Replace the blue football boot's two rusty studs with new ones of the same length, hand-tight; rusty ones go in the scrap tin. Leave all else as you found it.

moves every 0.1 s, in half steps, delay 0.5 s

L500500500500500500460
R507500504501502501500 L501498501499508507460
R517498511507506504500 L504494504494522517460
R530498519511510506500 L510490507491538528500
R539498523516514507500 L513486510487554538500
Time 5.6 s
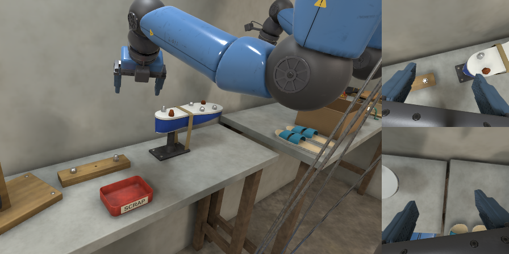C523 R562540484482594529557486581094e613510402 L469547412481580556596504527094e538510325

R538496521516514507500 L513484510486562545460
R530498516511510506500 L513484513486566548465
R515498510 L514486511484566549500
R504500504503502500500 L513484513484566549500
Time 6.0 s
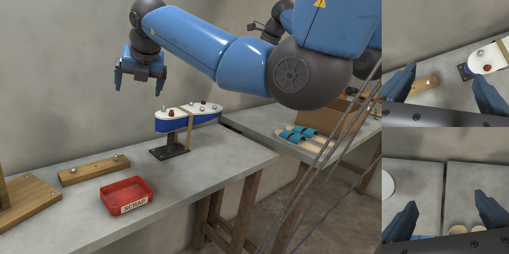C523 R564540486481593532559485579094e614510401 L469546412480580556598511519094e538510325

L513484513483568548500
R500500500 L513484513481568549500
L513484513483566551500
L513484513484566549500
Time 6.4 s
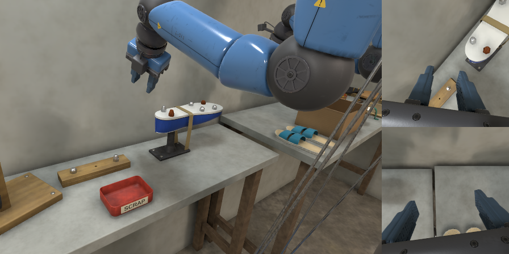C523 R572540490480588543567481571094e616510396 L472543415479580557583545467034e539510325

L514484511481568549500
L514484511481568549500
L513484513481566549500
L513484513481566549500
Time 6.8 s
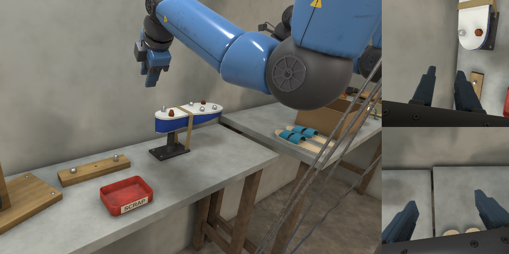C523 R572540491480588544568480571094e616510395 L475539418478579557533561428033e539510325

L513484513481566549500
L514484514483566551500
L514484511483566551500
L514484511481566549500
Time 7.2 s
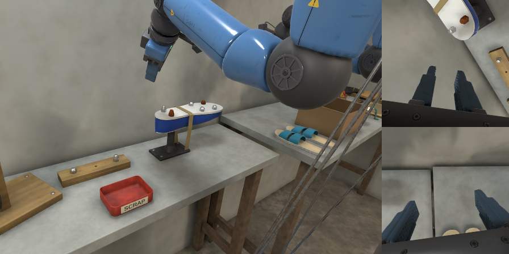C523 R572540491480588544568480571094e616510395 L478536421477579557470550419033e539510326

L513484513480566551500
L513484513480566551500
L514484511480566551500
L514484511480566551500
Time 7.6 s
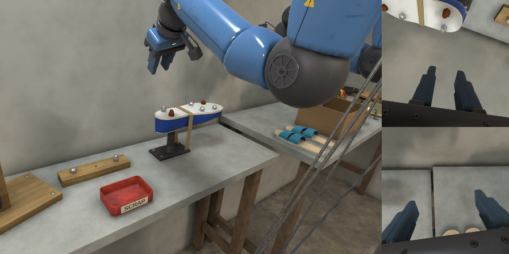C523 R572540491480588544568480571094e616510395 L481532424476578558420518442033e539510327

L513484513480564551500
L513484513480564551500
L514484511477566551500
L514484511477566551500
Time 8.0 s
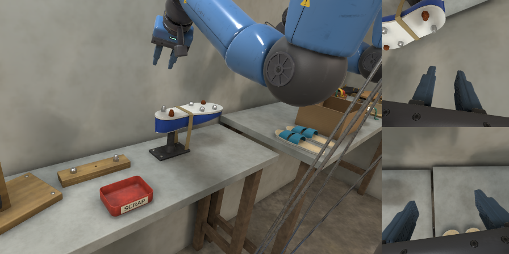C523 R572540491480588544568480571094e616510395 L484529427475578558403477490033e538509328

L513484513480562548500
L511486511483556545500
L510490510484548538500
L507492507489536528500
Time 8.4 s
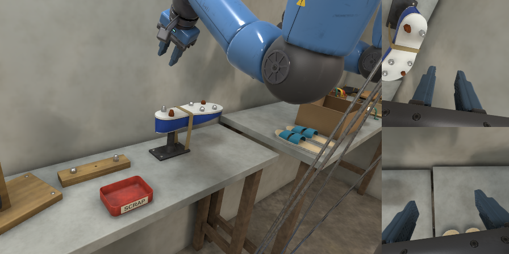C523 R572540491480588544568480571094e616510395 L487525429474577558427445541033e538509330

L506494503493520516500
L503498500497508506500
L500500500
L500500500500500500500
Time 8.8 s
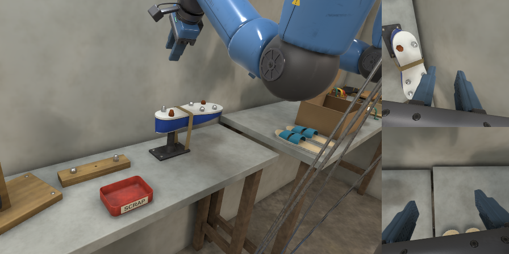C523 R572540491480588544568480571094e616510395 L490522432473576558476436573033e538509332

hold
R500504500 L500504500
R500516500e500518500 L500516500e500518500
R500532500e500536500 L500532500e500536500
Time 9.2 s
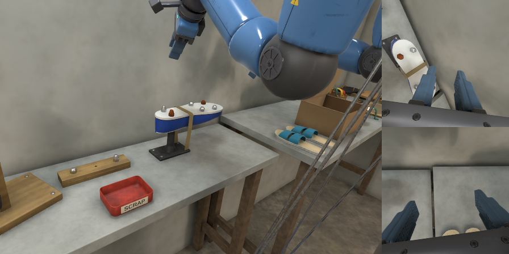C523 R572540491480588544568480571094e616510395 L491521433473576558493438578033e538509333

R500546500e500544500 L500546500e501544499
R500552500e500542497 L499552501e501542496
R500548500e500540497 L500548500e501542496
R500540500e500540500 L501540499e501540499
R501538499e500540500 L501538499e500540500
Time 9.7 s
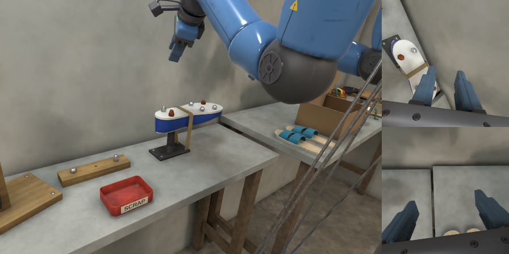C523 R572543491480588544568480571094e616511395 L491524433473577558493438578033e538510332

R501536499e500540500 L500536500e500540500
R500530500e499540504 L500530500e499540504
R499516501e499530504 L500516500e497528506
hold
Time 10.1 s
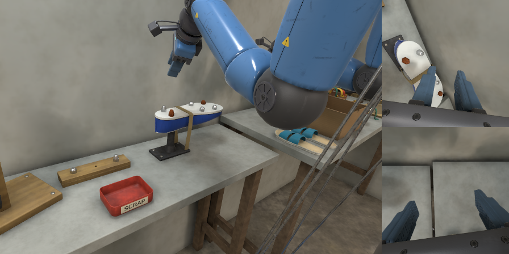C523 R572553491480588544568480571094e617521395 L490535433473577558493438578033e538520332

hold
hold
hold
L500506497491508503500
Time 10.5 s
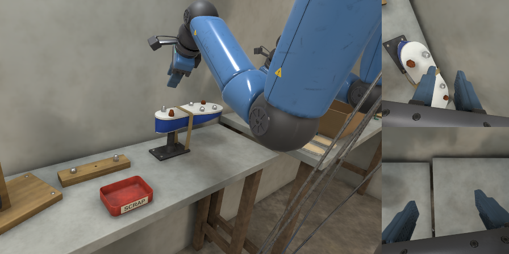C523 R573560491480588544568480571094e617530395 L491542433473576558493438578033e538529332

L500512497483516506500
R500500500 L501518499473526507500
L504526496465534510500
L504528493462540510500
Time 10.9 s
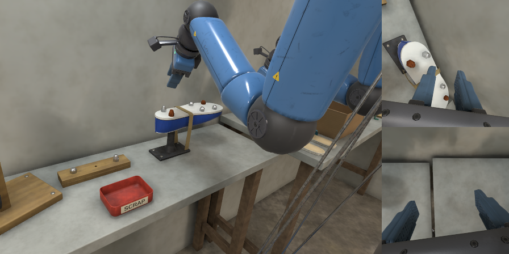C523 R572561491480588544568480571094e616531395 L491542433473576558493438578033e538530333

L503528492462544507500
L503528492462544504500
L504528493463546503500
L504528493465548498500
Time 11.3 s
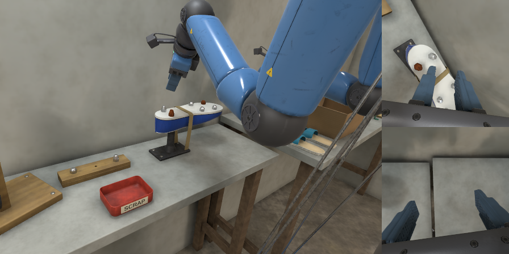C523 R572561491480588544568480571094e616531395 L491546432477584549508451587033e536529336

L503528492467548496500
L503526492469544494500
L504526493473540493500
L503522497482530493500
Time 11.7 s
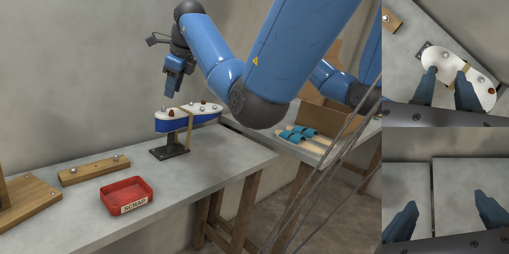C523 R572561491480588544568480571094e616531395 L492552431486595529540479589033e532526345

L500518497490518496500
L500510497496508499500
hold
L501500499
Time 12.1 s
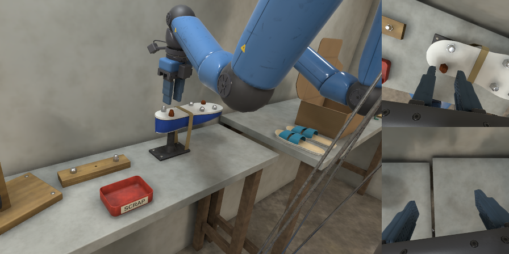C523 R572561491480588544568480571094e616531395 L492558429497600507569497572033e528522354

hold
L500502500
L499514501
L500526500
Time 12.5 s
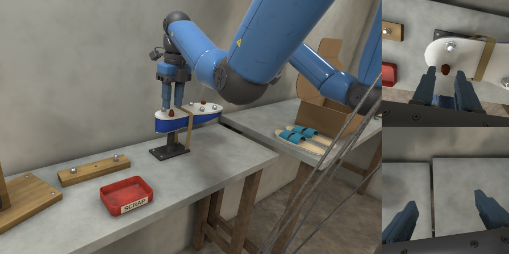C523 R572561491480588544568480571094e616531395 L493562428500600500577500563033e526520358

L501528501499500501500
L501526501
L500514500
hold
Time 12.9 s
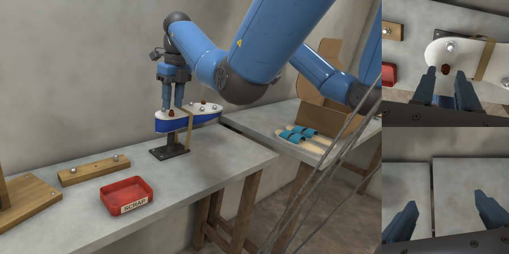C523 R572561491480588544568480571094e616531395 L493563428500600501577500564033e526520357

L500500500
L500500500500498500467
hold
hold
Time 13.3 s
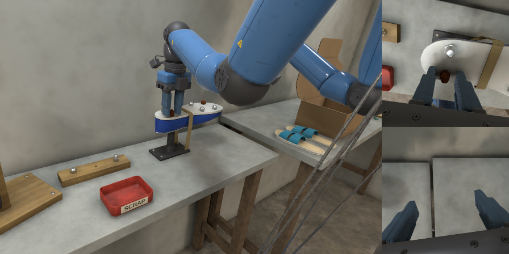C523 R572561491480588544568480571094e616531395 L493569429500600500577501564033e527521357

hold
hold
hold
hold
hold
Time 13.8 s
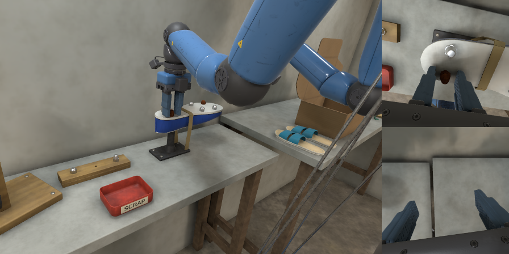C523 R572561491480588544568480571094e616531395 L493569429499600500577501564033e527521357

L500500500500474500500
L500500500500444500500
L500500500500418500500
L500500500500404500500
L500500500500398500500
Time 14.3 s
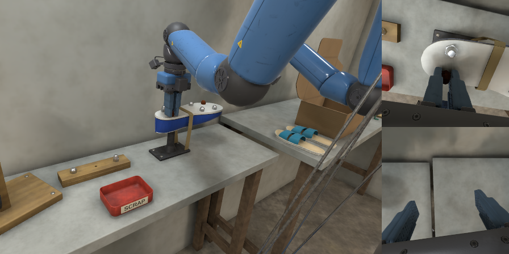C523 R572561491480588544568480571094e616531395 L493569429499600500577501564015e527521357

L500500500500396500500
L500500500500396500500
L500500500500398500500
L500500500500398500500
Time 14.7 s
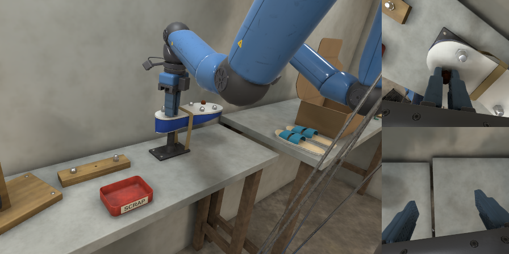C523 R572561491480588544568480571094e616531395 L493569429500600499539501592015e526521357

L500500500500398500500
L500500500500396500500
L500500500500396500500
L500500500500396500500
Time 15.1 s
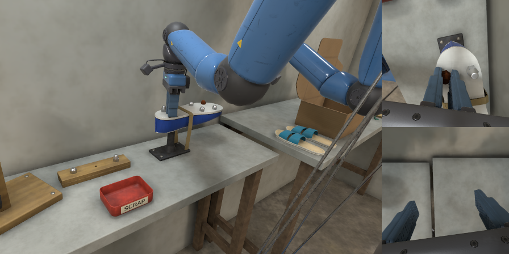C523 R572561491480588544568480571094e616531395 L493569429500600499461501592015e526521357

L500500500500398500500
L500500500500398500500
L501500499500396500500
L501500499500398500500
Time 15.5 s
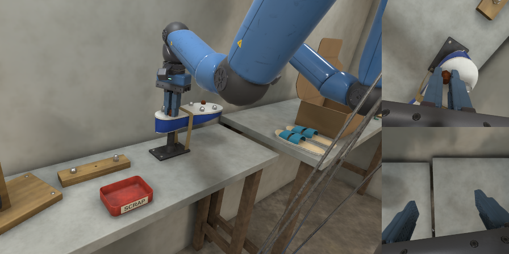C523 R572561491480588544568480571094e616531395 L493569429501600500407501538015e526521357

L500500500500398500500
L500500500500396500500
L500500500500396500500
L500500500500398500500
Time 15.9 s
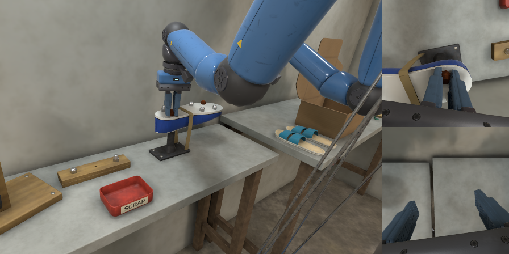C523 R572561491480588544568480571094e616531395 L493569429500600500408501461015e526521357

L501500501500398500500
L501500501500396500500
L500500500500398500500
L500500500500398500500
